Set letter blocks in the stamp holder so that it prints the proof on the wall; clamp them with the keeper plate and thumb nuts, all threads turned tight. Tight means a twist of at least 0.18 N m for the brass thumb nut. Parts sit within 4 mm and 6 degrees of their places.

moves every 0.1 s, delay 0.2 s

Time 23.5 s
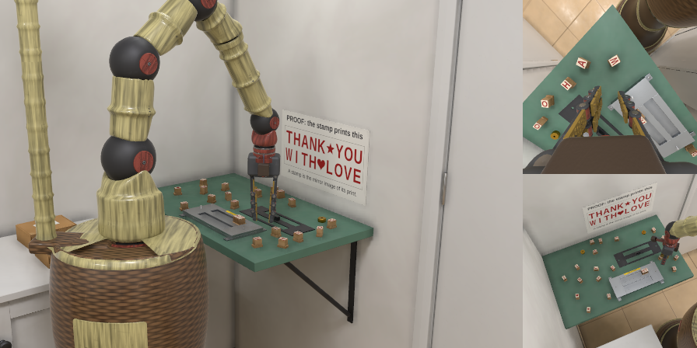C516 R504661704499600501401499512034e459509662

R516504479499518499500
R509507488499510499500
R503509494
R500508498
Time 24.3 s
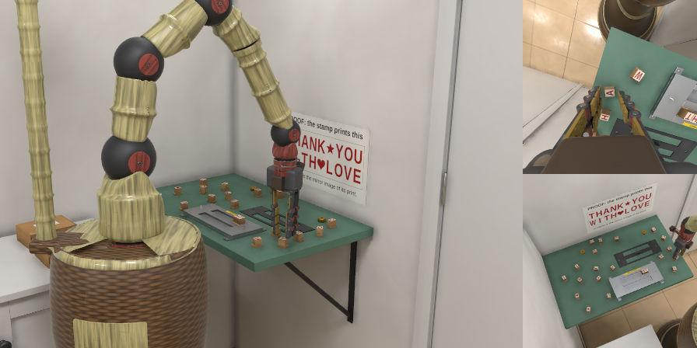C516 R516666689500600500415500552034e467511657

hold
R500505499500501500500
R500511499
R499513499
R499509499
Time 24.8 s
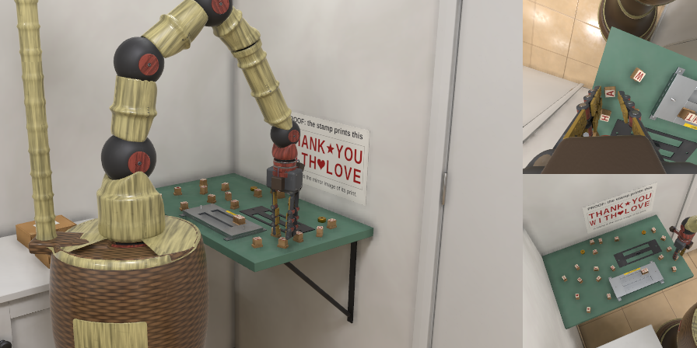C516 R516667689500600500415500553034e467512658

R498504499
hold
hold
hold
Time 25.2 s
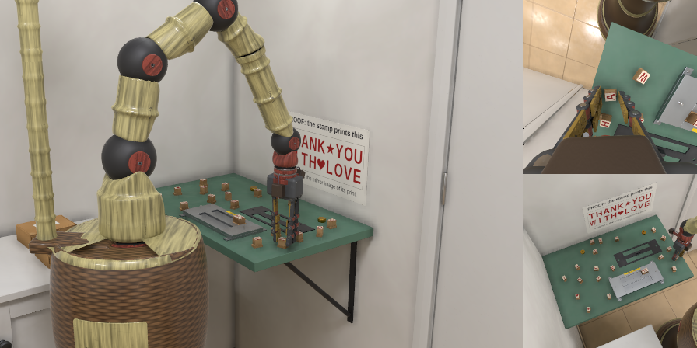C516 R516672689500600500415500553034e470514659

R499499499500500500476
hold
R499498499
hold
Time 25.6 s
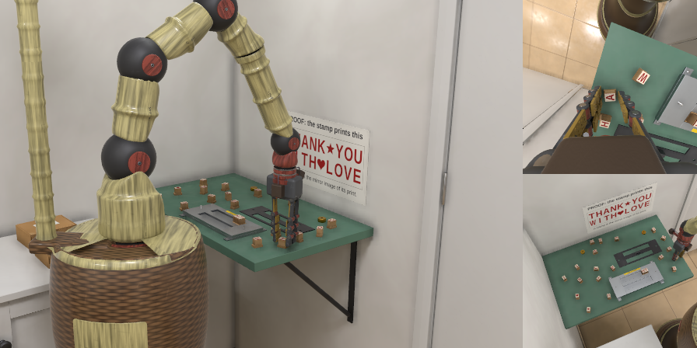C516 R516672689500600500415500553034e470514659

hold
hold
hold
hold
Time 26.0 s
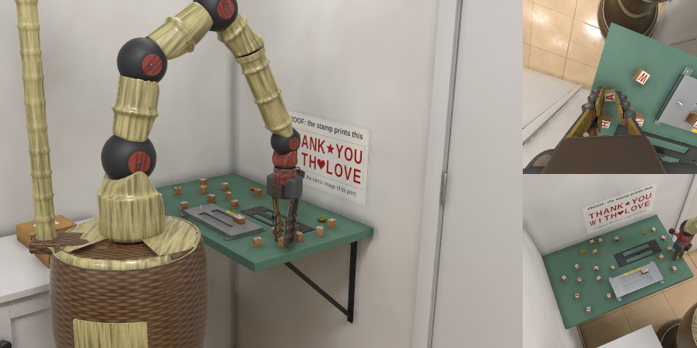C516 R516672689500600500415500553022e470514659

hold
hold
R499484499
R499471500
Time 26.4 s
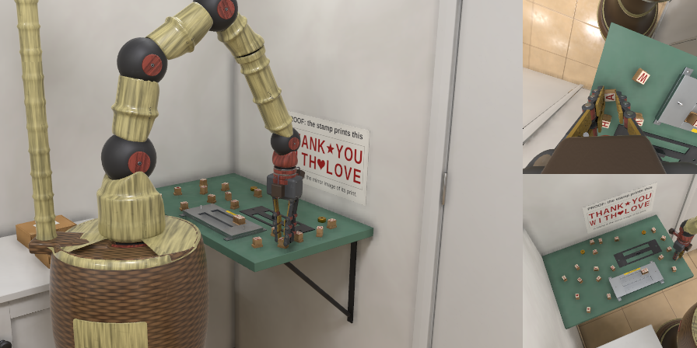C516 R516672689500600500415500553021e470514659

R494466506500495500500
R487472514500489500500
R477482527500480500500
R469490537500472500500
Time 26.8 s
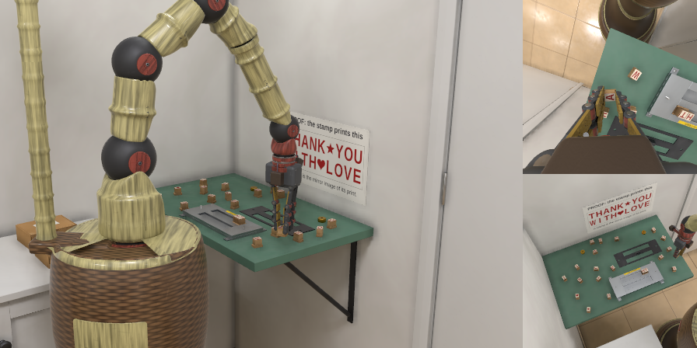C516 R515662691500600500413500549021e465510656

R465496542500468501500
R464498543501468501500
R463499542501468501500
R463498542501467501500
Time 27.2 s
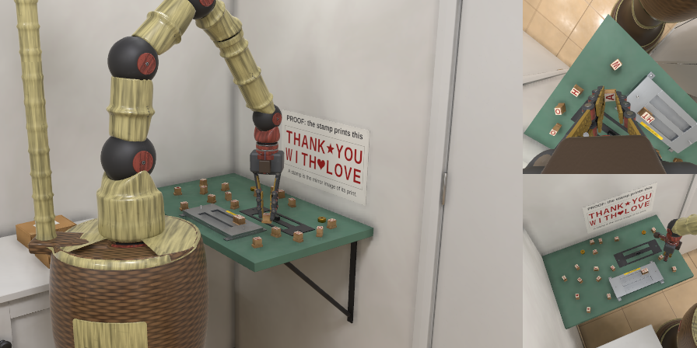C516 R505659704501600499402501518021e457507661

R464498543501467501500
R465499542501468501500
R470500536501473501500
R476500528501478501500
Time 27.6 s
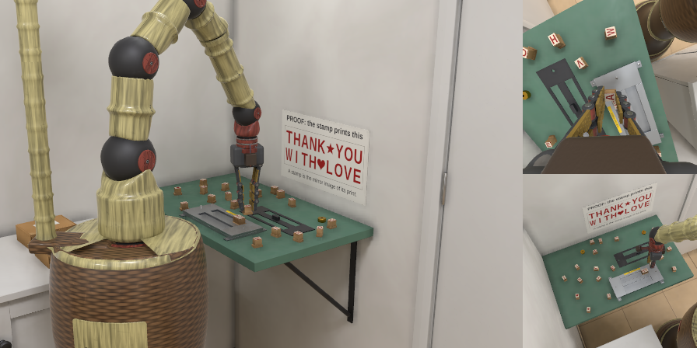C516 R489659724501600499406501467021e451508669

R484502517501485501500
R490504509501492501500
R496505503501497501500
R499504500
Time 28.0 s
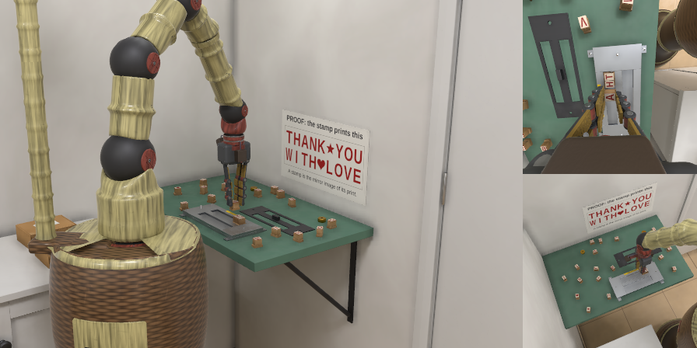C516 R480659734501600499418500443021e447510676

R500503499
hold
hold
hold
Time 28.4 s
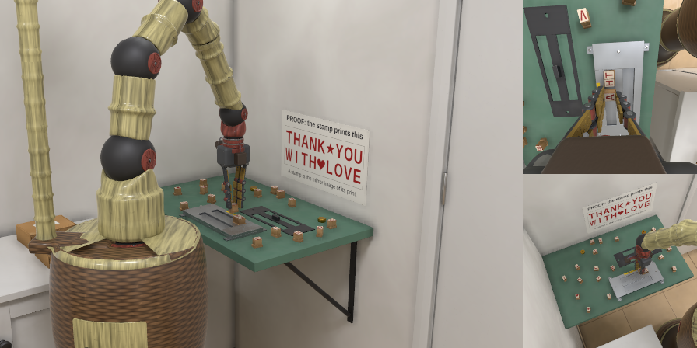C516 R480662735500600500419500441021e448511677

hold
R500505499
R500511499
R500514498
R500512498
R500509498
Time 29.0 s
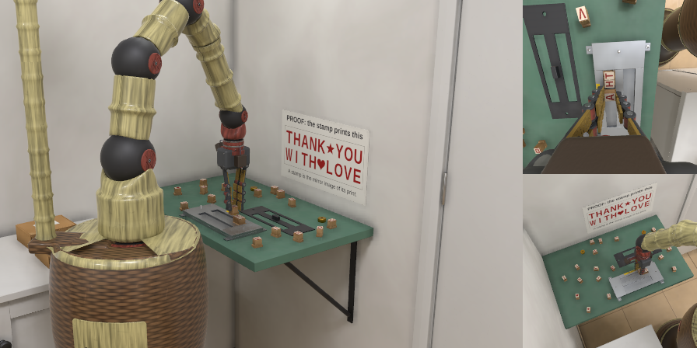C516 R480664735500600500419500441021e449513679

R500506497
R500504497
R499503498
hold
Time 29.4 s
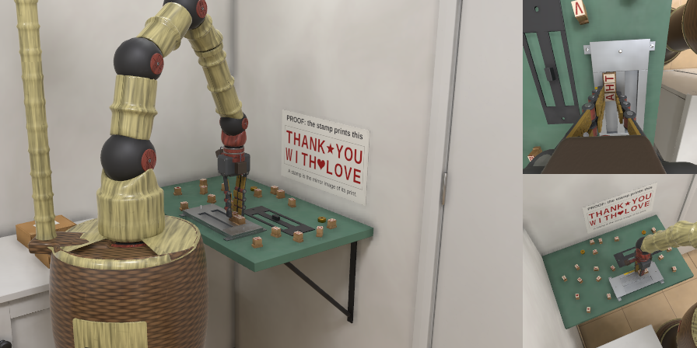C516 R480669735500600500419500441021e450515681

hold
hold
R499499499500500500513
hold
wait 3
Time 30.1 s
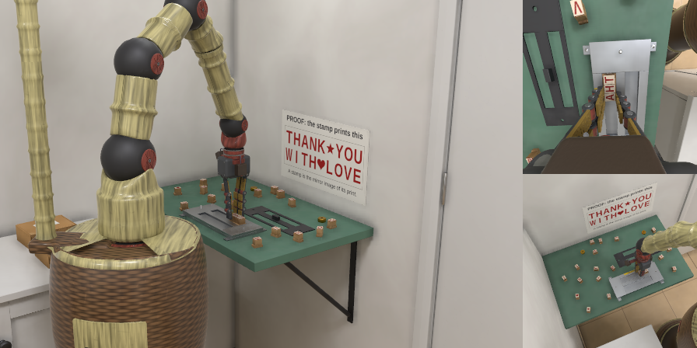C516 R480670735500600500419500441021e450516682

hold
hold
hold
hold
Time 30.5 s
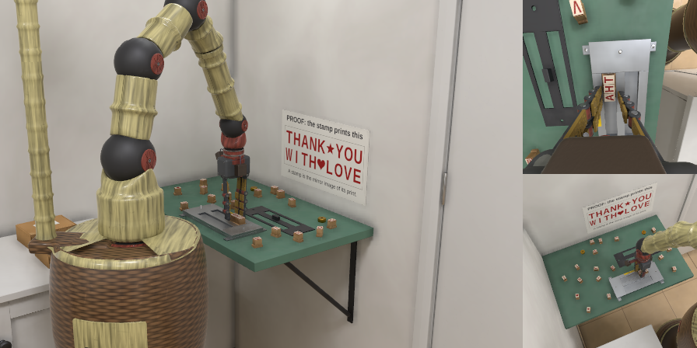C516 R480670735500600500419500441034e450516682

hold
R499489499
R500479500
R504476508
R509482517500501500500
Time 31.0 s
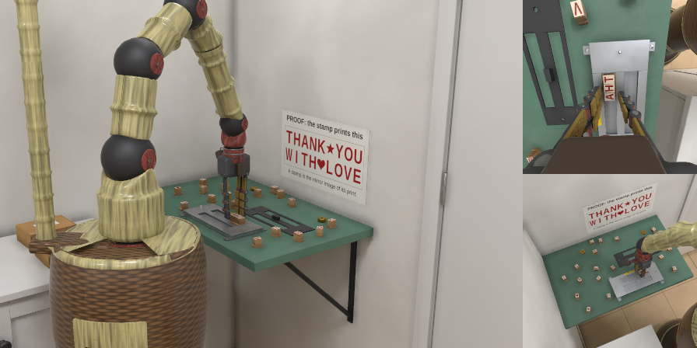C516 R480668735500600500419500441034e450515681

R518489534500502499500
R525494546501502499500
R529498553501502499500
R530499552501503499500
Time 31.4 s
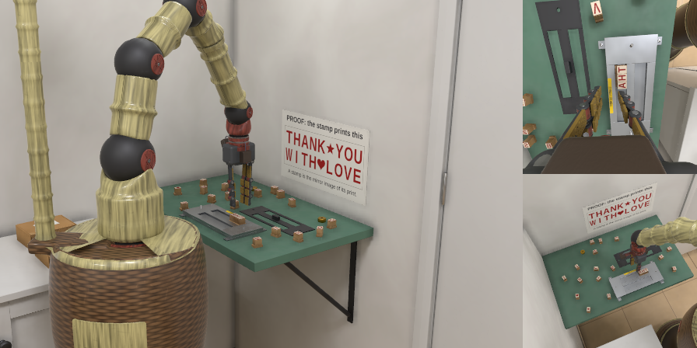C516 R485661744501600500418501443034e450514681

R529498552502503498500
R529498552502503498500
R528498552502502498500
R529499553502502498500
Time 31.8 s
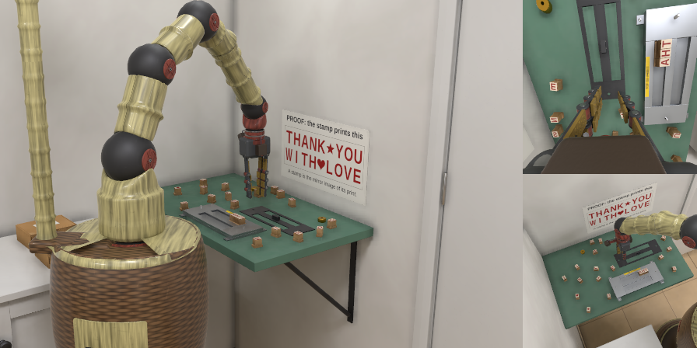C516 R498661766502600501416502446034e457524693

R529498553503503498500
R528499551503503498500
R523499543
R518501534502502498500
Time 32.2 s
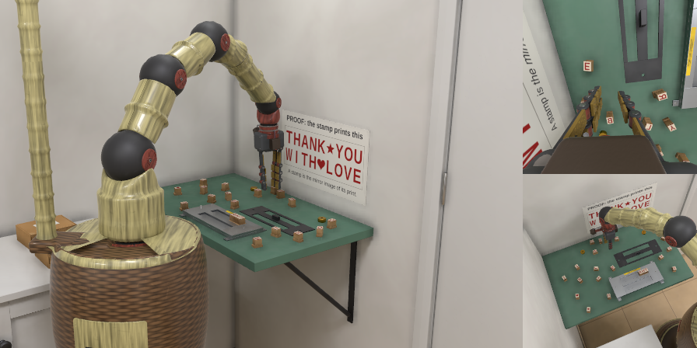C516 R509661786503600502414504449034e463538706

R511503522
R506506512
R502508504
R500508500
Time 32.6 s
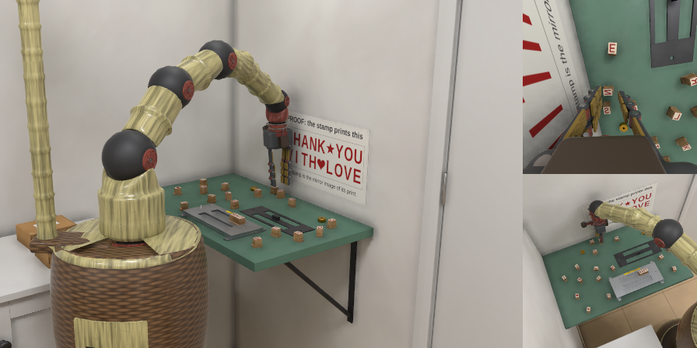C516 R518663801505600503413506451034e467551714

hold
R498501499
hold
hold
